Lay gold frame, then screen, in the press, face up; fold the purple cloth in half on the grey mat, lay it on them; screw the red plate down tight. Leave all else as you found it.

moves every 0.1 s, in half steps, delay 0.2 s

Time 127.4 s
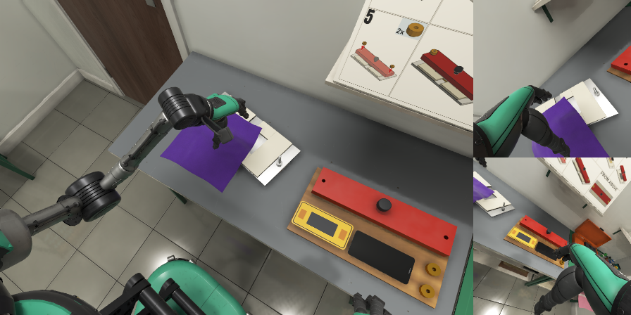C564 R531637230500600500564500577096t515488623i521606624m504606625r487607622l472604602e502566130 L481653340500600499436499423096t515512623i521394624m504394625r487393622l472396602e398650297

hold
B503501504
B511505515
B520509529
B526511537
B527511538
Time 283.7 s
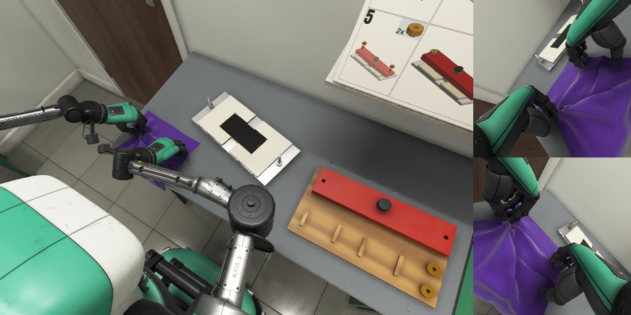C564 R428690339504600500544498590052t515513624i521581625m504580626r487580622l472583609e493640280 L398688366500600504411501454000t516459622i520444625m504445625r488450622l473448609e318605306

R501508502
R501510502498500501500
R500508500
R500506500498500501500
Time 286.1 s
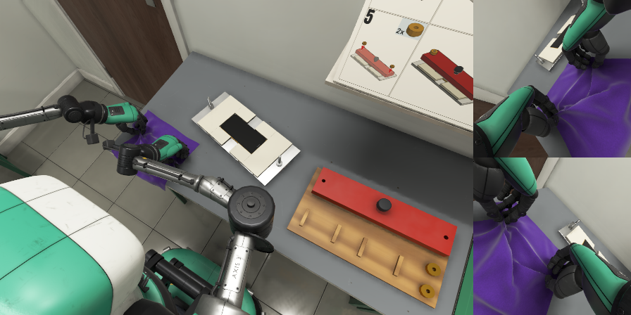C564 R429692342503600499545499589011t516537621i521565624m504561624r487562622l472564609e493641280 L398688366500600504411501454000t516459622i520444625m504445625r488450622l473448609e318605306

R503502505t500503500i500497500m500497500r500497500l501498500
Rt500503500i500497500r500497500l500497500
R501504502t500501500m500498500l500497500
R501504502t500499500i500499500r500497500l500497500
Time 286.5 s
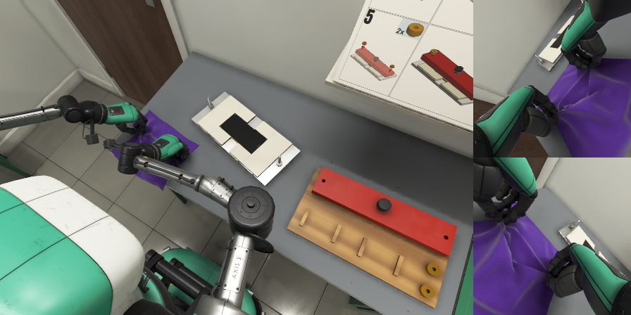C564 R430692343503600499545500589003t516539621i521558624m504557624r487558622l473560609e493641280 L398688366500600504411501454000t516459622i520444625m504445625r488450622l473448609e318605306

Rt500498501i500501500
Rt500497502i500502501m500500501
Rt500500501i500500501l500499500
R500502500t501506498i500496499m500498499
Rt501508498i500495499m500496499r500498500l500498500
hold
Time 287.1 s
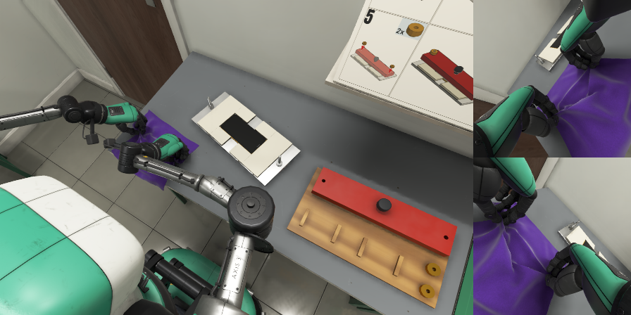C564 R430692343503600499545500589003t516539622i521558624m504556625r487555622l472557609e493641280 L398688366500600504411501454000t516459622i520444625m504445625r488450622l473448609e318605306

Rt501507498i500497499
Rt501508497i500497499m500497499r500498499l500498500
Ri500496499
R501500502t501511496i500495498m500496498 L500498500
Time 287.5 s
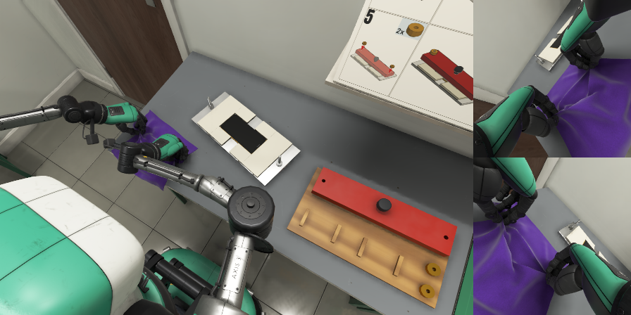C564 R430692343503600499545500589000t516541622i521554624m504554624r487552622l472554609e493641280 L398688366500600504411501454000t516459622i520444625m504445625r488450622l473448609e318605306

R501488502t501512496i500494498r500499500 L502492499
R501478502m501497499 L502486499
R500470500i499494498l500499500 L502480499
R498470501t502508497m500497500r500499500 L502480499
R498472501t500491504i500503501m500503502 L502484499
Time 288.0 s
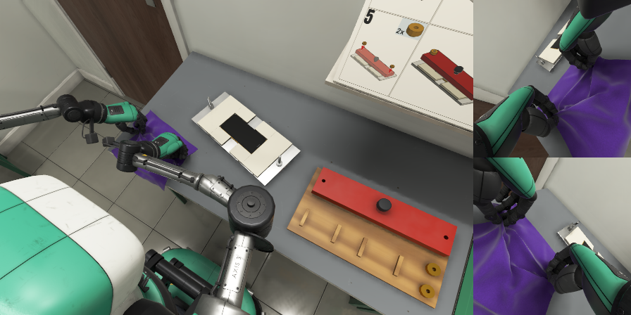C564 R430690343503600499545500589000t515547621i521554624m504551623r487551621l472553609e493640280 L398687366500600504411501454000t516459622i520444625m504445625r488450622l473448609e318605305

R500480500t500495504i500498501m500498502r500496500l500496500 L500490500
Rt500497503m500499501r500501500l500501500
Rt500502501i500495500
Rt500506498i500497499m500499499
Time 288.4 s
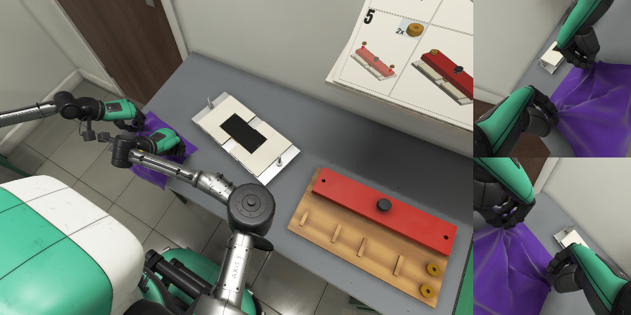C564 R430685343503600499545500589000t515543623i521556625m504552625r487550621l472552609e493638281 L399684366500600504411501454000t516459622i520444625m504445625r488450622l473448609e317603304

R499498498t501513495i499493497m500497498 L500498500
R497494499t501515494i499493497m500496498 L501496497
R497492499t501505498i500497499m500499499
Rt501503499i500498499m500499500
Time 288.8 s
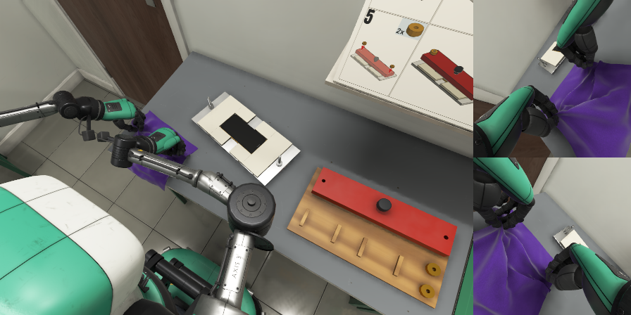C564 R430684343503600499545500589000t515543624i521553625m504550625r487551621l472553609e493638281 L399683366500600504411501454000t516459622i520444625m504445625r488450622l473448609e317603304

hold
hold
R510504508 L505502508
R522508520t501501499i500499499m500501499r500501500l500501500 L510502515
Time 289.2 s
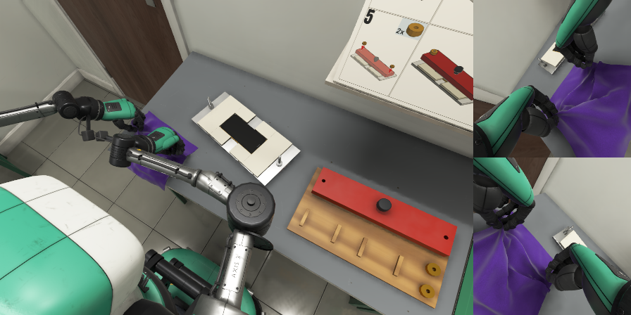C564 R429683343503600499545500589000t515543624i521553625m504550625r487551621l472553609e492637281 L399683366500600504411501454000t516459622i520444625m504445625r488450622l473448609e317603304

R529510527502500499500t500496500i500503500m500505500r500506500l500505500 L513504520
R527512528t500491500i500506500m500510500r500509500l500507500 L514506522
R521518522t500490501i500506501r500508500l500507500 L511508517
R514522515m500506500l500506500 L506510510
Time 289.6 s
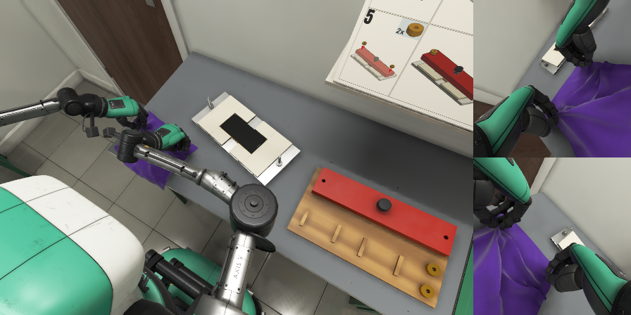C564 R433684347504600499545499589000t515542624i521554625m504552625r487553621l472555609e494638280 L400684368500600504411501454000t516459622i520444625m504445625r488450622l473448609e318607306

R509524511t500497500i500502500 L504508507
R507522507 L502508503
R503514505 L501506502
hold
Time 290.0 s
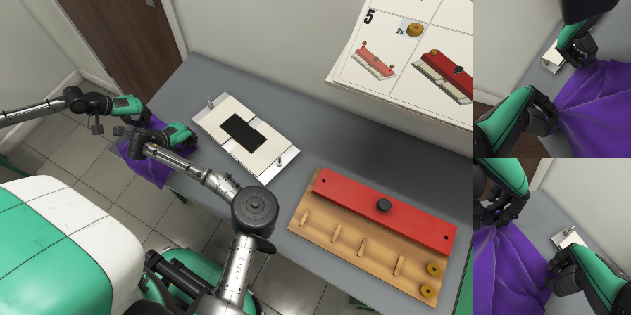C564 R437690351504600499545499589013t515533624i521560626m504561625r487561621l472563609e494640280 L402686371500600504411501454000t516459622i520444625m504445625r488450622l473448609e318612309

L500498500
hold
hold
hold
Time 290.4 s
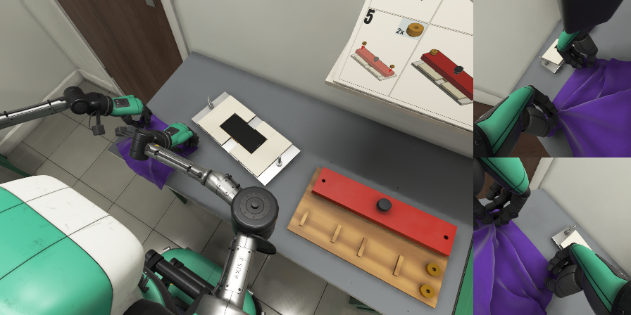C564 R437691351504600499545499589013t515533624i521561625m504561625r487561621l472564609e494641280 L402687371500600504411501454000t516459622i520444625m504445625r488450622l473448609e318613310

R500502500
R500506500
R500510500502498499500
R500510500
R501508497
hold
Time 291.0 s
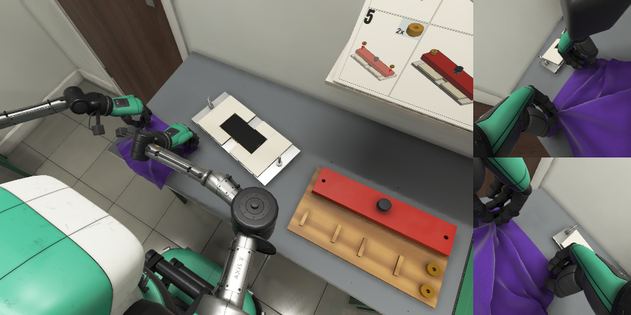C564 R437692352504600500545498590013t515532624i521560625m504561625r487561621l472564609e494641279 L402686371500600504411501454000t516459622i520444625m504445625r488450622l473448609e318613310

R502506503t500500501
R506506510
R511506514
R513506518t501502500
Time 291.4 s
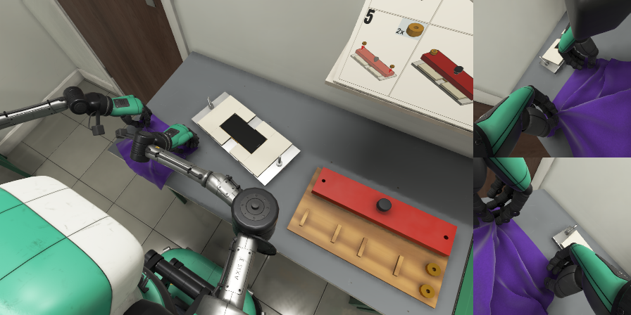C564 R437692352504600500544498590013t515532624i521560625m504561625r487561621l472564609e494641279 L402686371500600504411501454000t516459622i520444625m504445625r488450622l473448609e318613310

R515506521t501505499
R517506523t501509498
R515504521t501511497
R514504519t501511497
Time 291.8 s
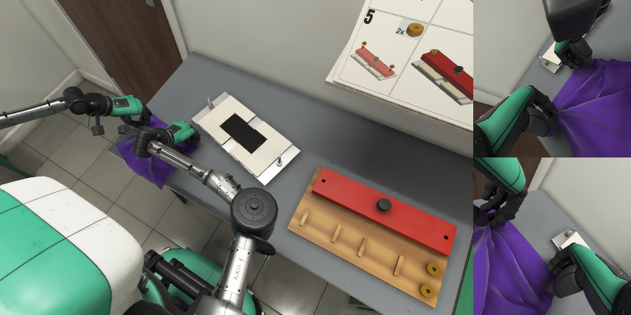C564 R438691354504600500544499590020t515525626i521561625m504561625r487561621l472564609e494641280 L402686371500600504411501454000t516459622i520444625m504445625r488450622l473448609e318613310

R514504519t501509498
R514502519
R513502518i500503501
R512502519t499501500
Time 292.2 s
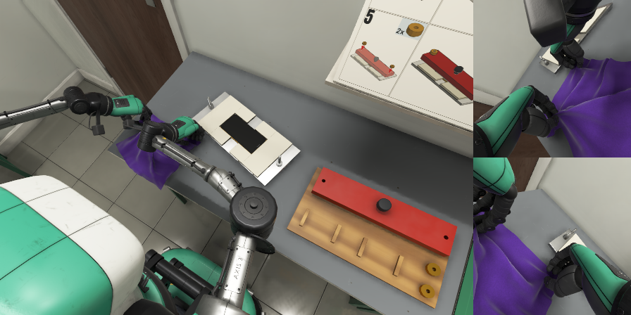C564 R441692358504600500544499590009t516536623i521558625m504561625r487561621l472564609e493641280 L402686371500600504411501454000t516459622i520444625m504445625r488450622l473448609e318613310

R510504515t499499500i500504501
R506504510t499499500i500505501
Rt499499500
R503504501t499500500i500503501
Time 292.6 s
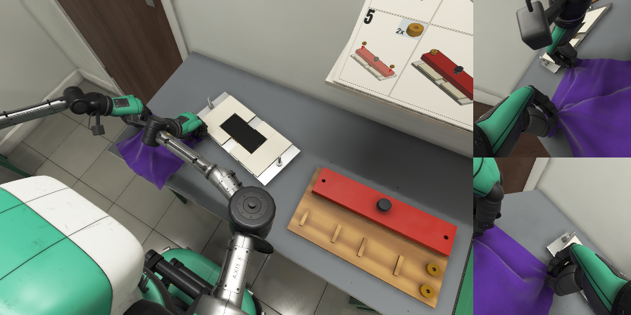C564 R443692362504600500544498590009t515536624i521558625m504561625r487561621l472564609e493641280 L402686371500600504411501454000t516459622i520444625m504445625r488450622l473448609e318613310

Rt499500500
R503502501t499497500i500505501m500503500r500504501l500503500
R503486501t499489500i500512500m500508500r500506500l501508500
R501468497t499482500i500520500m500513500r500514500l500512500
R489462483t500481500i500518499m500517500r501518500l500513500
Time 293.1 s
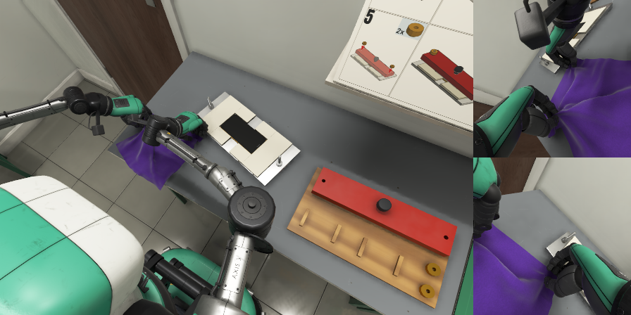C564 R443692362504600500544498590015t515533624i521563626m504563625r487561621l472565609e492641280 L402686371500600504411501454000t516459622i520444625m504445625r488450622l473448609e318613310

R481470465t501483500i500514499m500518500r500519500l500517500
R473478453t501489500i500507500r500513500l501510500
R469484451e506492499
R472488456l500502500
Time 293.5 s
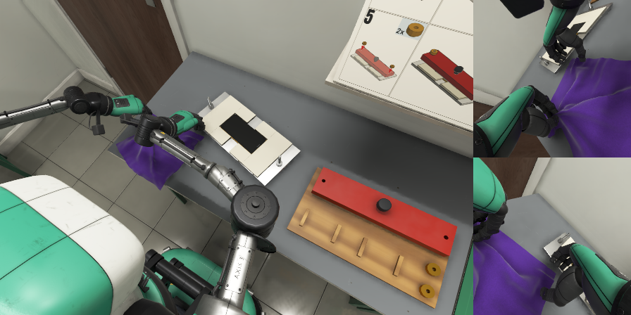C564 R441685358504600500544498590059t515511624i521585625m504583625r488583622l472585610e494639280 L402686372500600504411501454000t516459622i520444625m504445625r488450622l473448609e318613310

R478490464l500502500
R486494478l500502500
hold
hold
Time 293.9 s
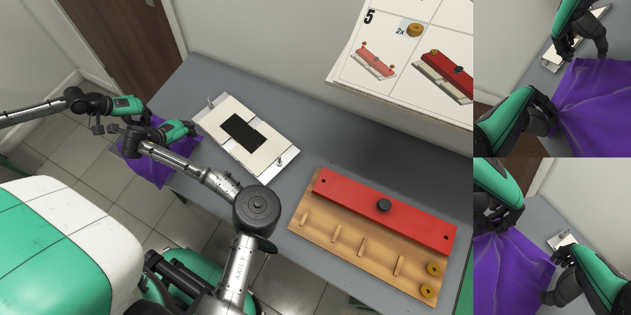C564 R436683350504600501544498590065t515507624i521587625m504587625r487587621l472588609e495638280 L402686371500600504411501454000t516459622i520444625m504445625r488450622l473448609e318613310

hold
R493510493
R488520484498496501500
R486526481
R487526482498496501500
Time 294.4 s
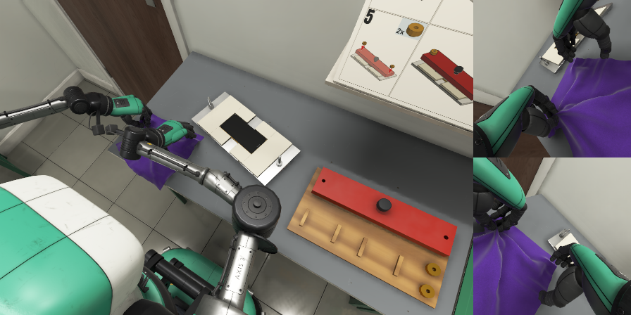C564 R435683348504600500544498590065t515507624i521587625m504587625r487587621l473589609e495638280 L402686372500600504411501454000t516459622i520444625m504445625r488450622l473448609e318613310

R485524483500496500500
R488520484501496502500
R492512491
R498506497
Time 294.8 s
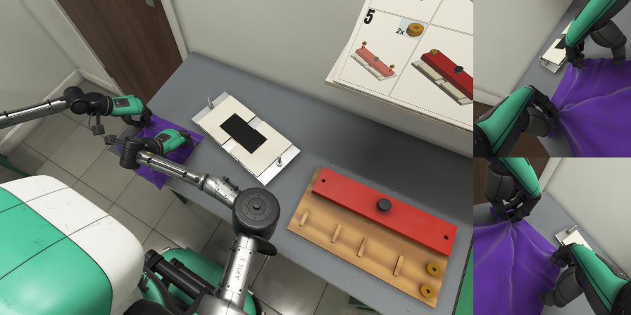C564 R432689344504600500541499591065t515507624i521587625m504587625r487587621l473589609e495641279 L402687371500600504411501454000t516459622i520444625m504445625r488450622l473448609e318613310

hold
hold
hold
R502502499499498498500
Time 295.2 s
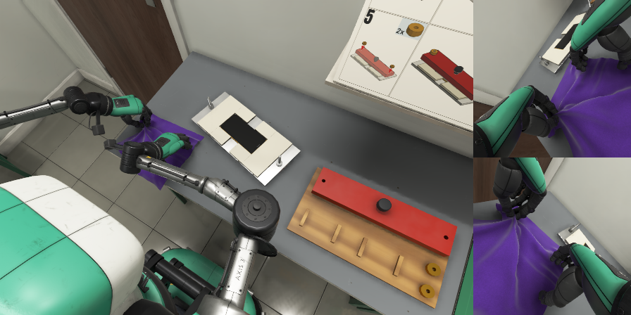C564 R431690343503600500540499591065t515507624i521587625m504587625r487587621l473589609e495643279 L402686372500600504411501454000t516459622i520444625m504445625r488450622l473448609e318613310

R503506501
R501508502
R500508500
R499508498
R499508498
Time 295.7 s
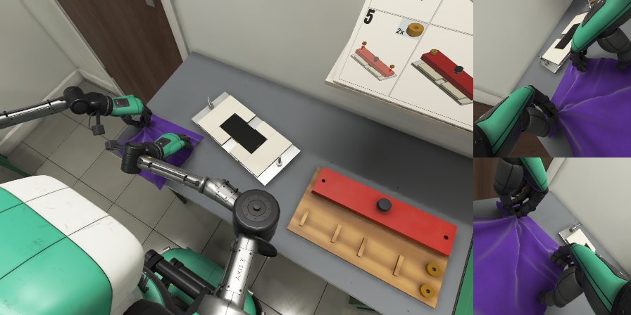C564 R431692343504600499540499592065t515507624i521587625m504587625r487587621l473589609e495643279 L402686371500600504411501454000t516459622i520444625m504445625r488450622l473448609e318613310

hold
Rt500499501
hold
Rm501500501
R502508499
